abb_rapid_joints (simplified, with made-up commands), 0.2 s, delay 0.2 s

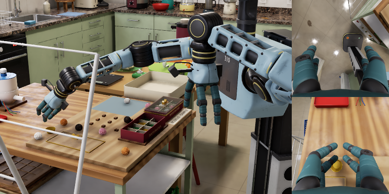R joints 80 31 -93 51 -130 62 -17, 713 -370 85, 48 -41 -78, -64 -77 0, 12, tips 18 -14 131, 19 14 131, -19 14 131, -19 -14 131. L joints 150 79 -114 132 -58 108 -34, 302 279 313, 0 0 -100, 0 -100 0, 112, tips 19 66 131, 19 -66 131, -19 -66 131, -19 66 131. Torso joints 735. Base. Camera 676 1239 708, -22 -92 -33, -97 23 0
T_ROB_R: MoveAbsJ [80.0,31.4,-92.7,50.6,-129.6,62.1,-17.0], v10, fine, tool0;
T_ROB_R: g_MoveTo 11.7;
T_ROB_R: Set_thumb [18.5,-14.1,131.2];
T_ROB_R: Set_index [18.6,13.9,131.3];
T_ROB_R: Set_middle [-18.6,13.8,131.1];
T_ROB_R: Set_ring [-18.6,-13.8,131.1];
T_ROB_L: MoveAbsJ [149.6,79.1,-113.8,131.9,-58.1,108.3,-34.2], v10, fine, tool0;
T_ROB_L: g_MoveTo 111.7;
T_ROB_L: Set_thumb [18.6,66.1,131.0];
T_ROB_L: Set_index [18.6,-66.1,131.0];
T_ROB_L: Set_middle [-18.6,-66.1,131.0];
T_ROB_L: Set_ring [-18.6,66.1,131.0];
Set_torso [735.1];
Set_base [0.0,0.0,0.0];

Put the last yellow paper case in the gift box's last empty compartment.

T_ROB_R: MoveAbsJ [79.5,33.1,-93.3,54.8,-130.8,62.9,-14.1], v100, fine, tool0;
T_ROB_R: g_MoveTo 11.3;
T_ROB_R: Set_index [18.6,13.6,131.2];
T_ROB_R: Set_middle [-18.6,13.9,131.0];
T_ROB_R: Set_ring [-18.6,-14.5,131.1];
